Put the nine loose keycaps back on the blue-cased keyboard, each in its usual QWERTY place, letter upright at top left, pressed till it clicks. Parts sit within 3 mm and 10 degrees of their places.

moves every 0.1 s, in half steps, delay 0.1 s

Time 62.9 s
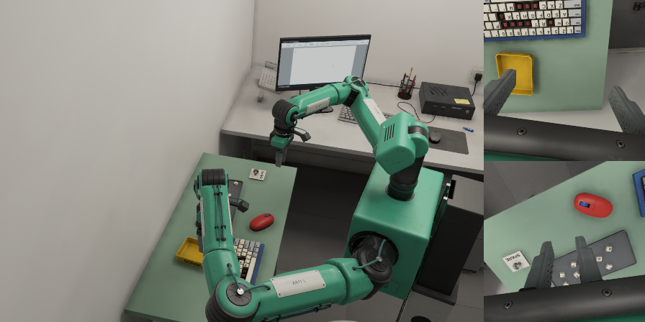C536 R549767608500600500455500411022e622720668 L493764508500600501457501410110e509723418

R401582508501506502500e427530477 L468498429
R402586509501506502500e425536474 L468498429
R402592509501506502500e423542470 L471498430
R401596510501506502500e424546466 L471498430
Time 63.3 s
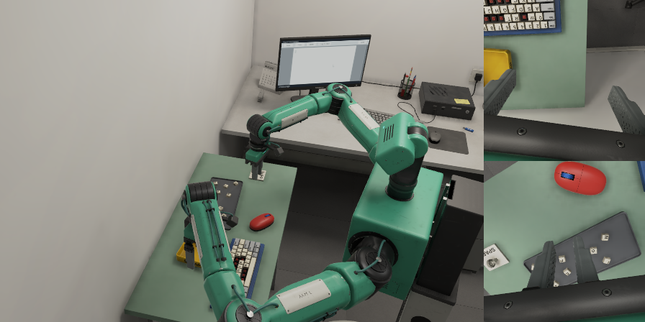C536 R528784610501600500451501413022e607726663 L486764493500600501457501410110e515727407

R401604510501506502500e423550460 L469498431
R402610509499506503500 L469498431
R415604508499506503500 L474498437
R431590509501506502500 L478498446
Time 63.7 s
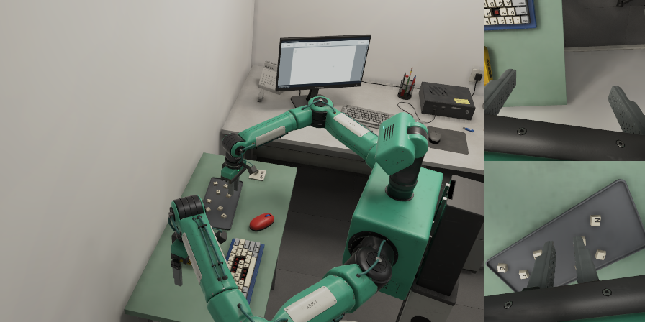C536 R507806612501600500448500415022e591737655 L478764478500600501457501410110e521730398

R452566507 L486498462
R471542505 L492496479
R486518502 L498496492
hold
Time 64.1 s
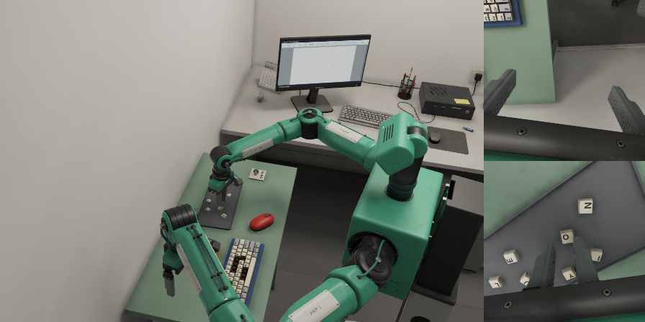C536 R497819613501600500446500416022e582746648 L475764471500600501457501410110e524732394

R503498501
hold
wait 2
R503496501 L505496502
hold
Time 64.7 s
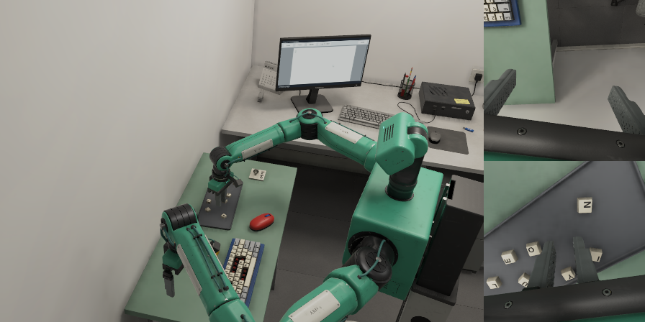C536 R497820613500600500446500416022e582746648 L475764471500600501457501410110e524732394

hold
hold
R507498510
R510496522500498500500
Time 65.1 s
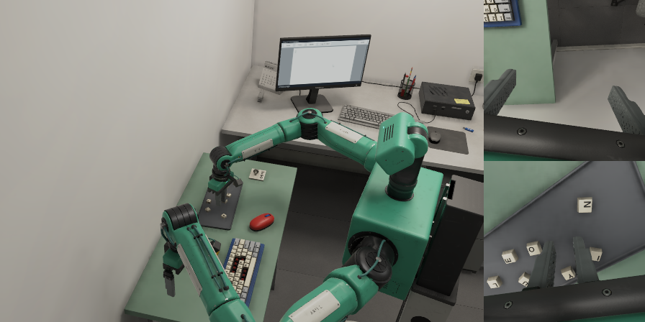C536 R497819613500600500446500416022e582746648 L475764471500600501457501410110e524732394

R516496539500494500500 L504496503
R521496548500492500500
R518498542
R511498528501496502500
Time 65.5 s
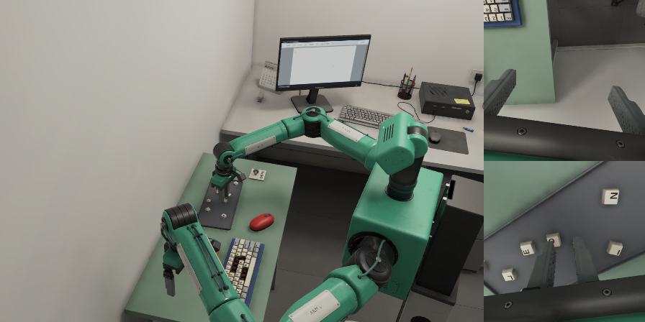C536 R500819621501600500449500414022e586746652 L475764471500600501457501410110e524732394

R507498514
hold
hold
hold
R503514501
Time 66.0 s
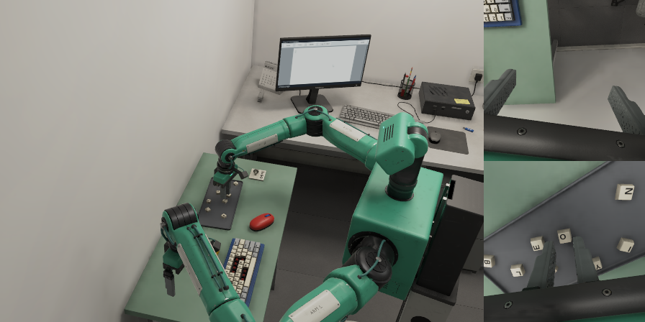C536 R501819623500600500450500413022e588746653 L475764471500600501457501410110e524732394

R503530501
R503532501
R500522500
R502514499
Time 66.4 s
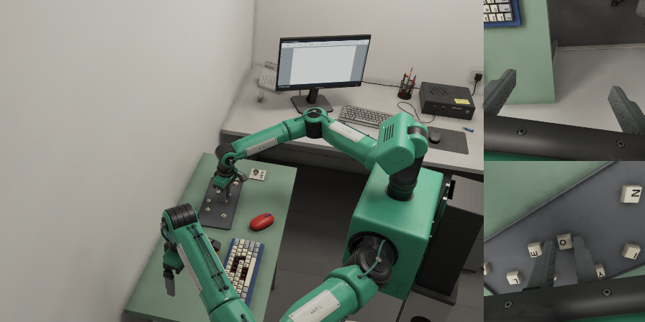C536 R501824624500600501450500413022e588748653 L475764471500600501457501410110e524732394

R503508501500500500478
hold
hold
R503500501
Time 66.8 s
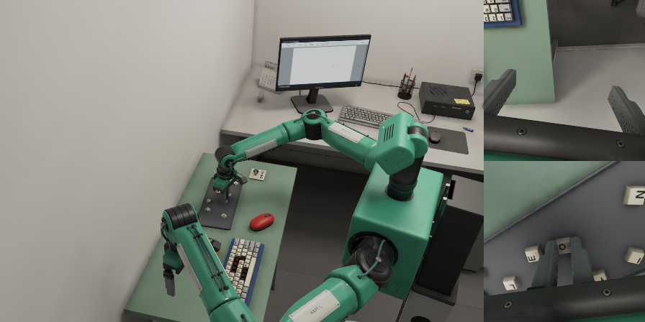C536 R501826624500600500450500413015e587750653 L475764471500600501457501410110e524732394

R503498501
R503488501
R503476501
R503460496498504501500
R506450488498510501500
R506450475500524500500
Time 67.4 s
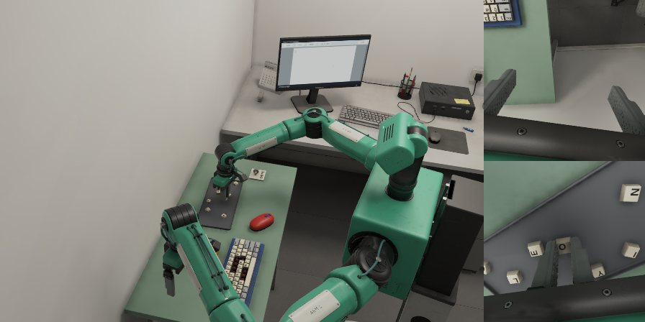C536 R501822623500600500449500414015e588748653 L475764471500600501457501410110e524732394

R507458459500540500500e486474489
R511474439499558498500
R512488428500570500500
R514496422500578500500
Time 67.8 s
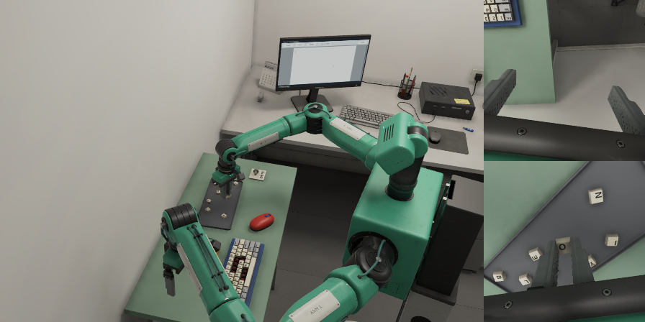C536 R502813615500600500427500431015e587742652 L475764471500600501457501410110e524732394

R515498420500580500500
R515498420500580500500
R515498420500582500500e471494472
R515498420498582501500e470490470
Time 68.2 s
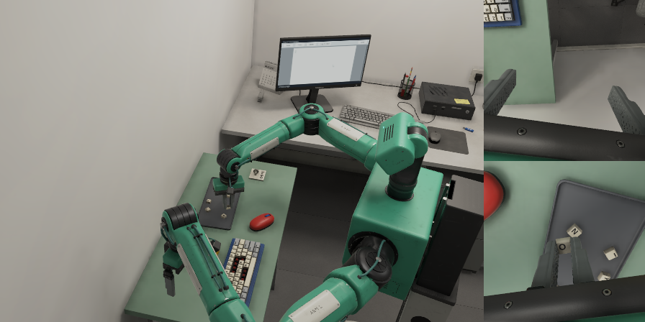C536 R505813598500600501402500482015e582741648 L475764471500600501457501410110e524732394

R516498417498582501500e469494468 Le499492503
R516498419499582498500
R515498420500582500500
R515498420500580500500
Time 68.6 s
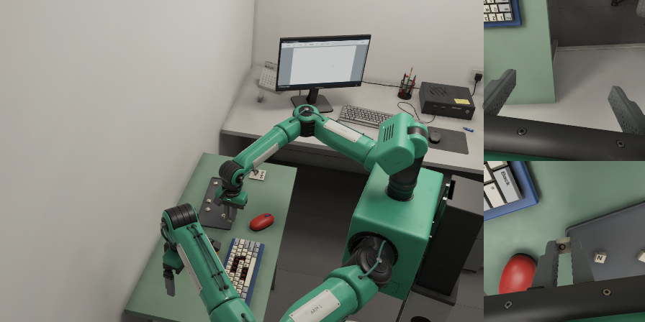C536 R507813581500600500409500541015e576739642 L475764471500600501457501410110e525731394

R514498418500582500500
R514498418500582500500
R515498420500582500500
R515498420498580501500
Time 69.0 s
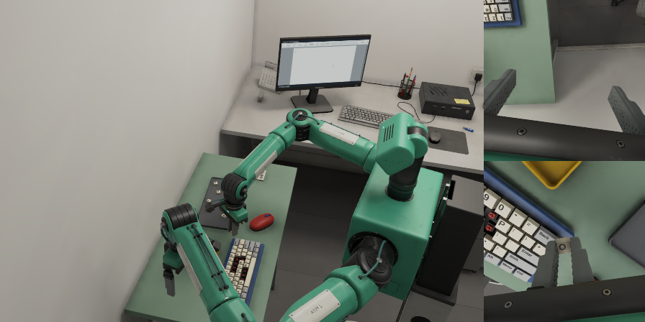C536 R510813563500600501447500585015e569739633 L475764471500600501457501410110e525731394

R514498422498578501500e469496450
R514500431500570500500e472494451
R511498444500560500500
R508498461500542500500
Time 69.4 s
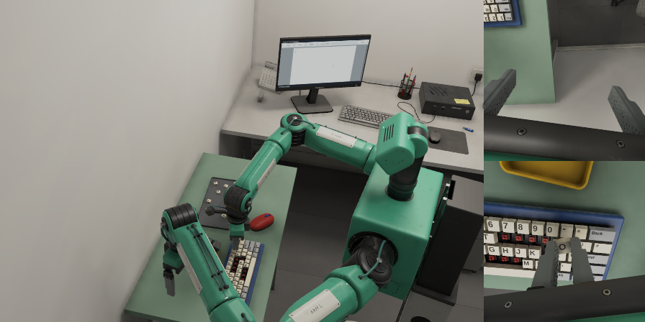C536 R512813547500600500500500600015e563738623 L475764471500600501457501410110e525731394

R507498477500526500500
R505498491500512500500
hold
R503498501
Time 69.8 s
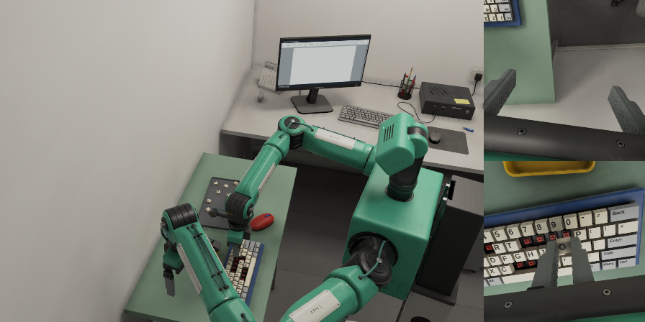C536 R513813541500600500522500598015e561738619 L475764471500600501457501410110e524731394

hold
R503500501
R504508503
R506516504
R506522504
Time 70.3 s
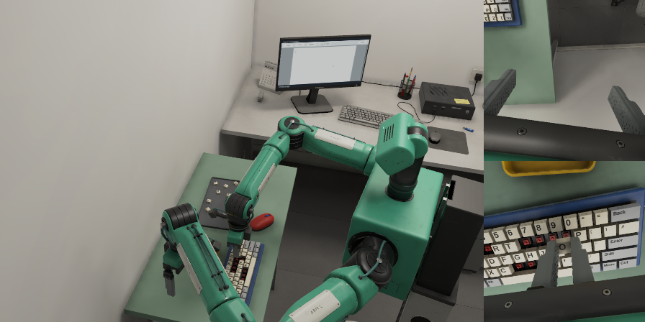C536 R514815541500600500522500598015e561738619 L475764471500600501457501410110e525731394

R505524502
R503518501
R503508501500500500510
R503502501500500500506
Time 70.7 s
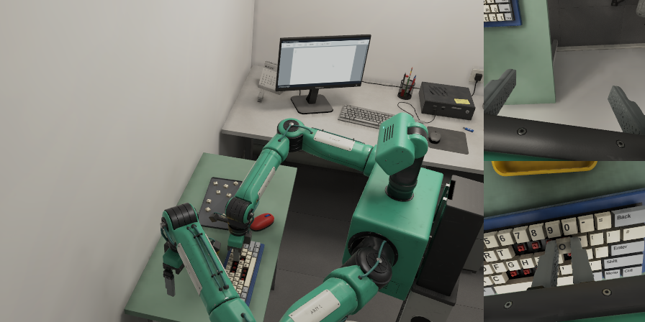C536 R514819541500600500522500598015e561741619 L475764471500600501457501410110e525731394

hold
hold
hold
R501494502
R501492502500500500479
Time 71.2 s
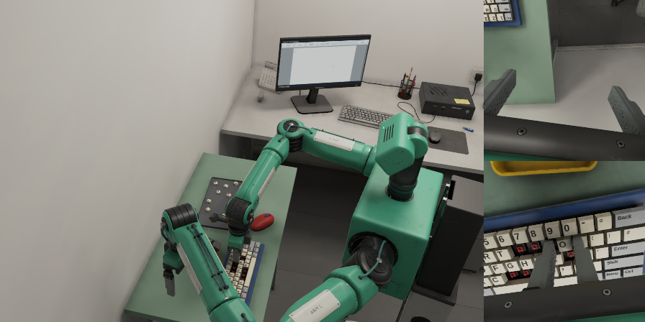C536 R514819541500600500522500598021e561741619 L475764471500600501457501410110e525731394

R503492501
hold
hold
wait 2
R503504501
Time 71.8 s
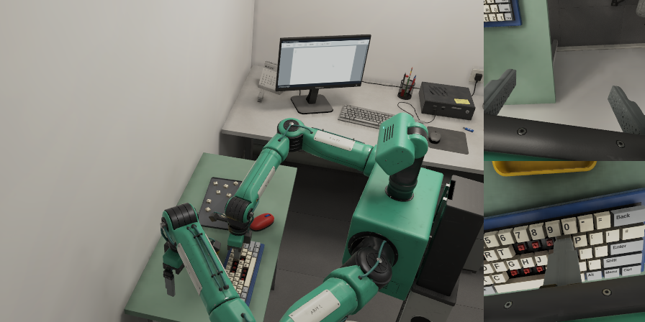C536 R514818541500600500522500598000e561740619 L475764471500600501457501410110e525731394

R503510501
R503514501
R503516501
R503518501
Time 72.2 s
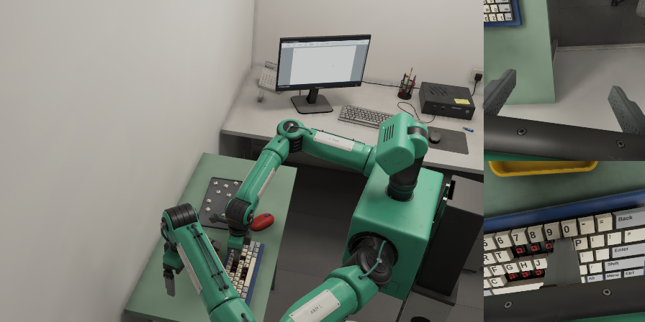C536 R514820541500600500522500598000e560741619 L475764471500600501457501410110e525731394

R503524501
R503524501
hold
hold
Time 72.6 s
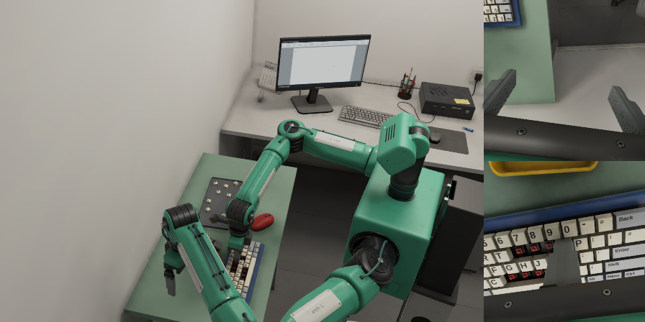C536 R514820541500600500522500598000e560742619 L476764471500600501457501410110e524731394

hold
R503508501
R501490502
R502474504
R503464507499498503522 L504496500500500500500
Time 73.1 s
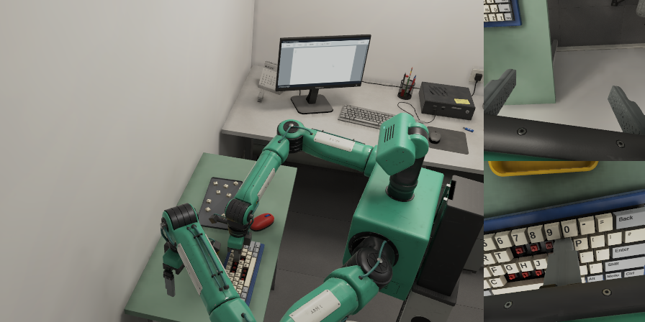C536 R514820541501600500522499598000e560742619 L475764471500600501457501410110e524731394

R502468523499492503500
R498478546500484500500
R493488577500474500500 L504498503
R490494603500466500500
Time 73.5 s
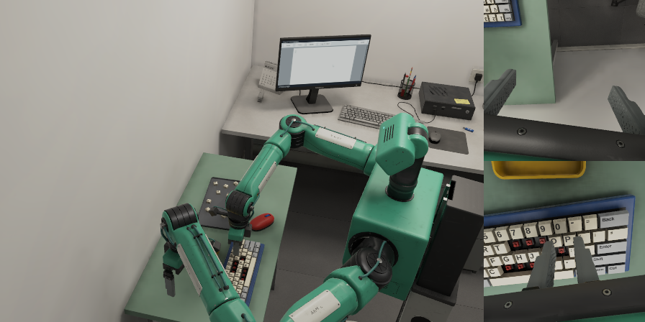C536 R513814546500600500516500599022e563738623 L475764471500600501457501410110e525731394

R487498626500458500500
R488498637500454500500
R487500639500452500500e554504567
R485500640500452500500e553502559
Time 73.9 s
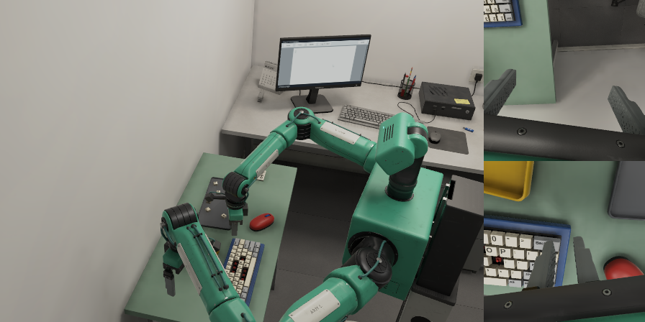C536 R510814571500600500487500599022e573739638 L475764471500600501457501410110e524731394

R486500642500452500500e548502550
R486500642501452502500
R487500639501452502500
R487500639500452500500
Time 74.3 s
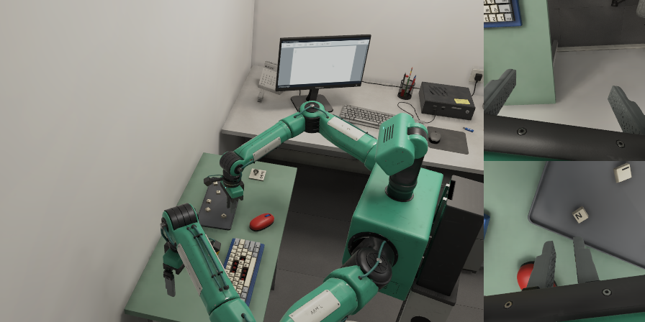C536 R507814601500600500454500589022e584739650 L475764471500600501457501410110e525732394

R487508639500452500500
R486514638501454502500
R489518621501458502500
R491518600503466501500
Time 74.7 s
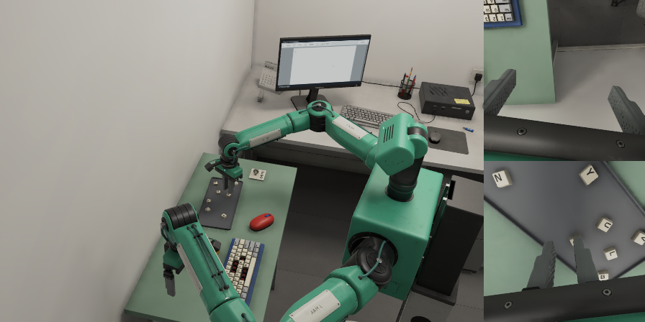C536 R503815630500600499427501568022e592742656 L475764471500600501457501410110e525732394

R494516570502476499500
R498510541500484500500
R500504518
hold
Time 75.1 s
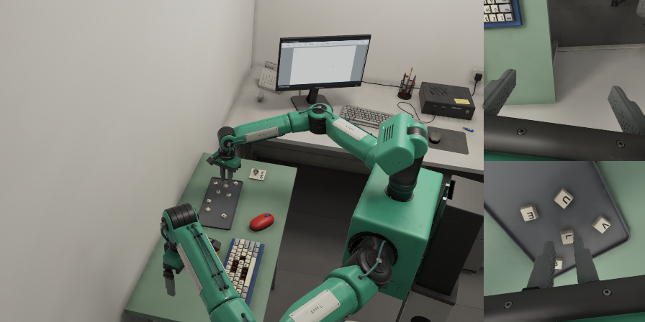C536 R501819646501600499415501553022e593746657 L475764471500600501457501410110e525732394

hold
hold
hold
hold
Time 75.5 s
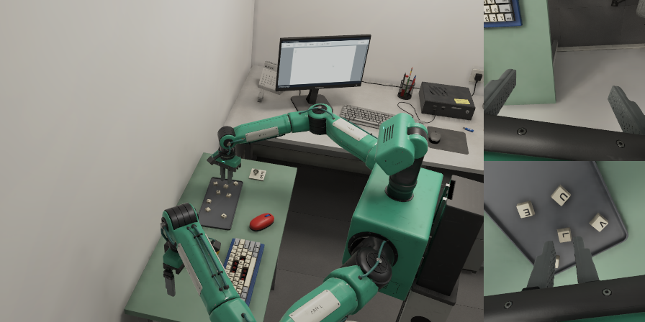C536 R501819647500600500415500552022e593746657 L475764471500600501457501410110e525732394

hold
R502498499
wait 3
R502514499
R502528499
R504532498
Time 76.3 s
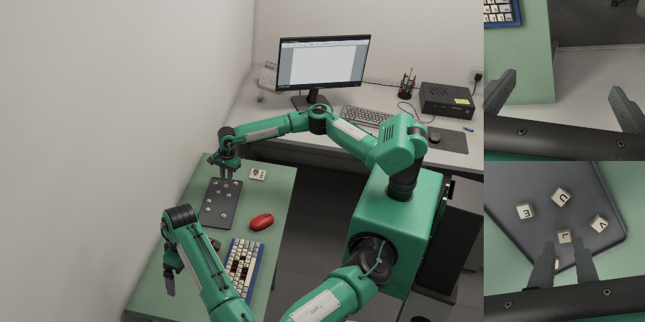C536 R501820647500600500415500552022e593746657 L475764471500600501457501410110e525732394

R503522501
R503514501
R503506501501500502478
R503502501
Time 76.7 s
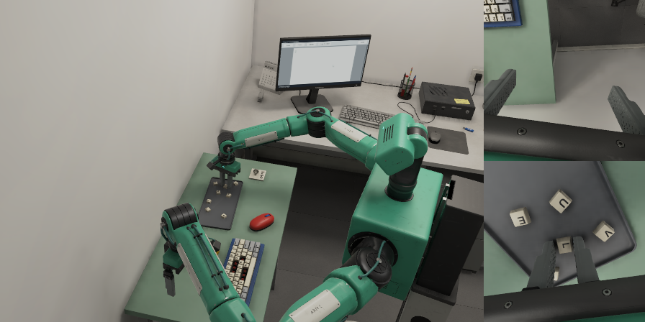C536 R501826647500600500415501552022e592749656 L475764471500600501457501410110e525732394

hold
hold
R503500501
R503490501
R502478499
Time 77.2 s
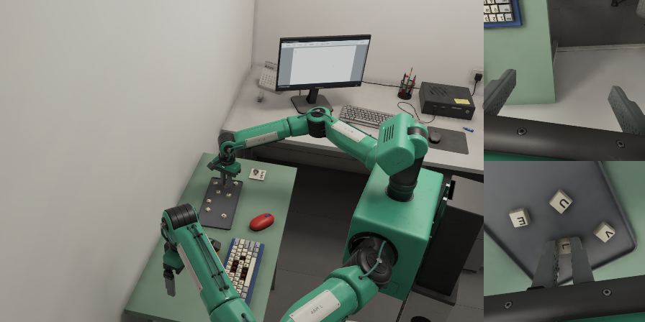C536 R501826647500600500415500552015e592749656 L475764471500600501457501410110e525732394

R503462492500498500500e495480498
R505452482e497470499
R510452460500496500500
R513460434500494500500
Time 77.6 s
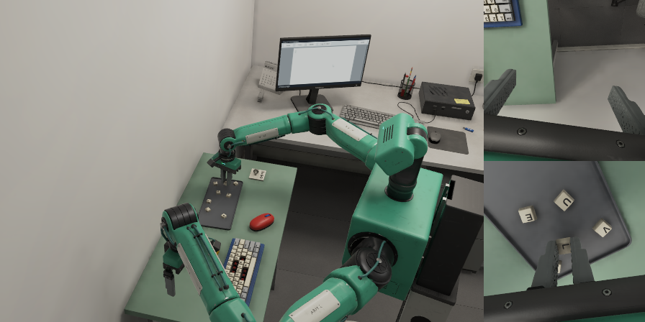C536 R501819645500600500414500551015e593745657 L475764471500600501457501410110e525731394

R517476405499492498500
R520488384499490498500
R522496372498488501500
R523496369498488501500
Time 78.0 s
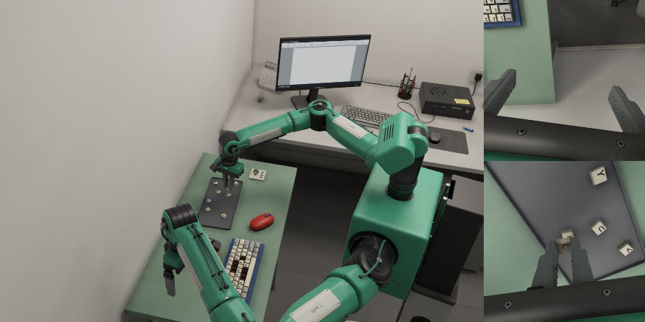C536 R504814626500600501411500546015e592741656 L475764471500600501457501410110e525731394

R523496369498488501500
R525498368500488500500
R523498369500490500500e453494458
R523498369499490498500e451494453
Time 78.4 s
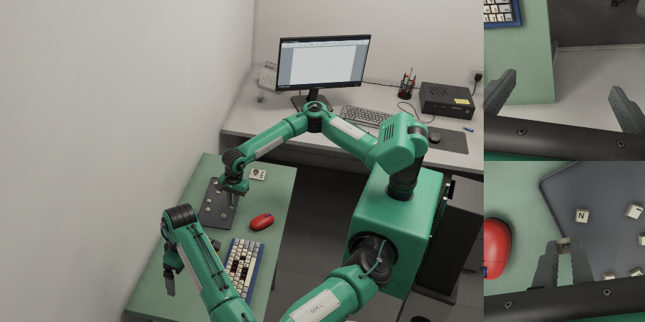C536 R509814598500600501408500538015e585741651 L475764471500600501457501410110e525731394

R523498369497488499500e447496446
R524500371498488501500e448502443
R524500371500488500500
R525502372500488500500
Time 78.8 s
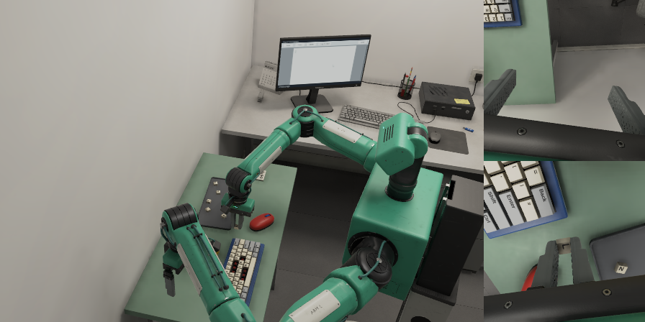C536 R514814571500600500405500531015e574739640 L475764471500600501457501410110e525731394

R521504388498490501500
R517504407498492501500
R513504436
R509502463500496500500
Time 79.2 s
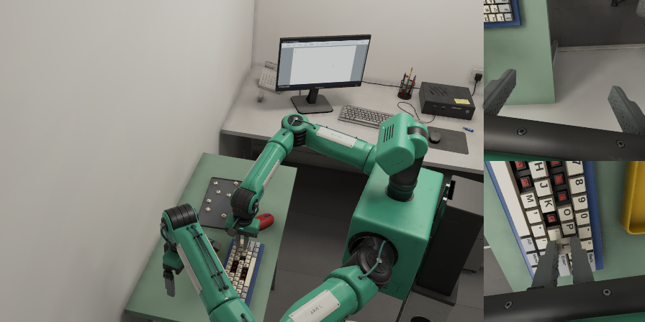C536 R518815546500600500403500523015e564741626 L475764471500600501457501410110e525731394

R506500484
hold
hold
hold
